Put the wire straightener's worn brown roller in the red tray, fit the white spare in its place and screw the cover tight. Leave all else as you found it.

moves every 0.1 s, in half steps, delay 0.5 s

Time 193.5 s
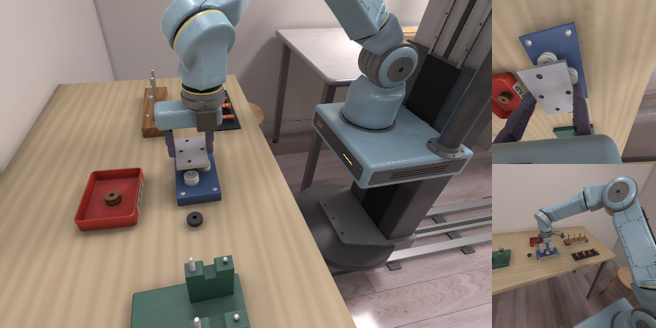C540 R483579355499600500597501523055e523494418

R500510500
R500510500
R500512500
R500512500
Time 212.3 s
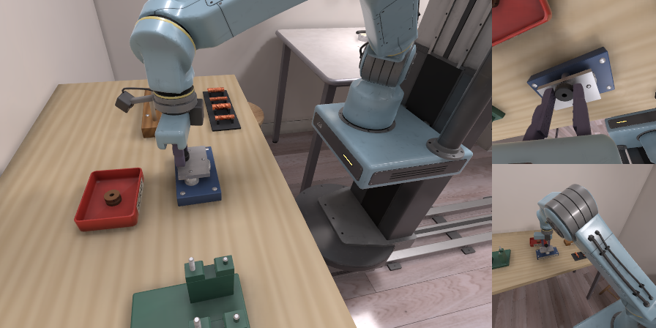C540 R472580356500600500493500600037e547502375

R490500486498384499500
R493500483500384500500
R498500480500382500500
R500500481500384500500
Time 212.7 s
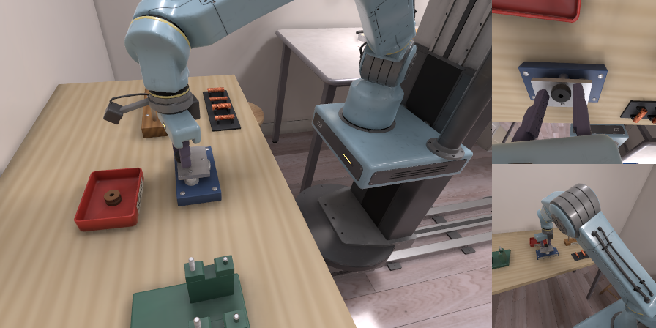C540 R470580356500600500444499583037e544501378

R503500484499382502500
R509500484500384500500
R514498488500384500500
R516500488500384500500
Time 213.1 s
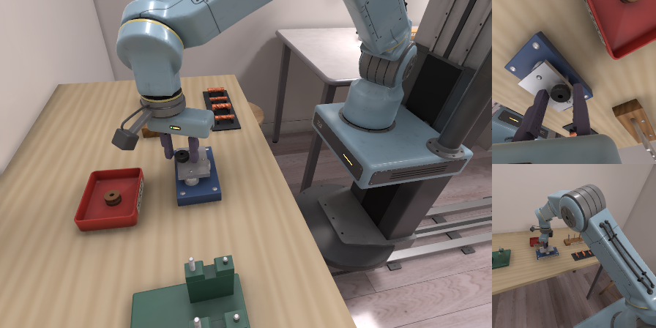C540 R468581353500600501400500509037e538500384

R517500493500382500500
R518500497500384500500
R518500502500382500500
R517500505500382500500
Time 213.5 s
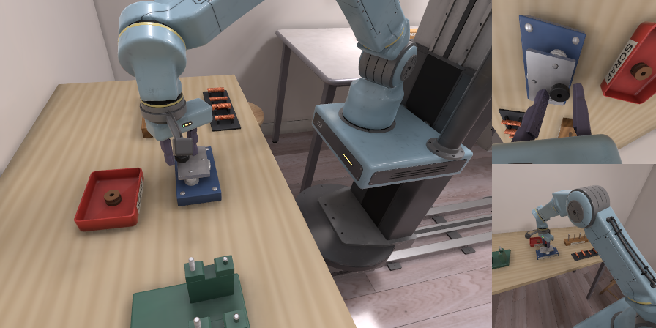C540 R469581349499600501431500428037e534500388

R516502509500386500500
R515500513500390500500
R510500514500390500500
R507500517500388500500
